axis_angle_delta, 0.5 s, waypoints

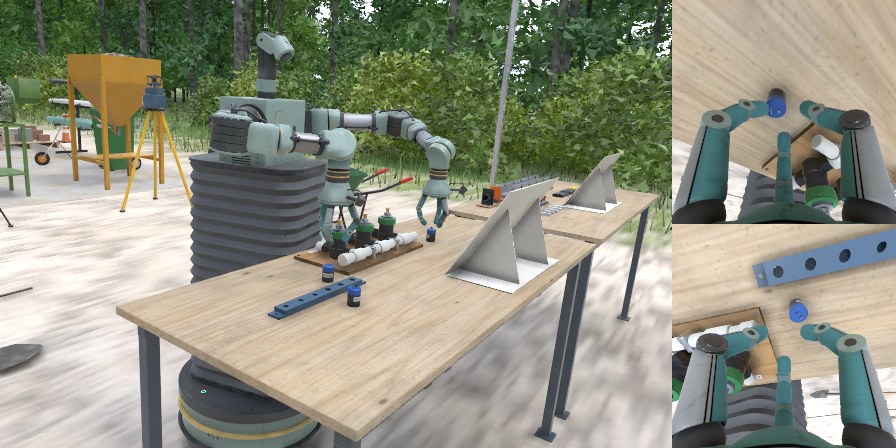R 420 -317 115, 0 0 -100, -84 -54 0, 43, tips 0 -29 146, 26 15 147, -25 15 146. L 575 203 73, 0 0 -100, 80 -60 0, 42, tips 0 29 147, 25 -15 146, -25 -15 147. Base. Camera 922 -1572 484, -36 90 -24, 92 38 6

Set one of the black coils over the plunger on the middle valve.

right position: -0.1 -3.0 -3.9; rotation: -0.01 -0.01 1.00 29.0; thumb: 0.0 0.0 0.1; index: 0.0 0.0 0.0; middle: 0.0 0.0 0.1
left position: 0.0 0.0 0.0; rotation: -0.16 0.25 -0.96 0.1; gripper: 4.2; index: 0.0 0.0 0.0; middle: 0.0 0.0 0.0
base: 0.0 0.0 0.0
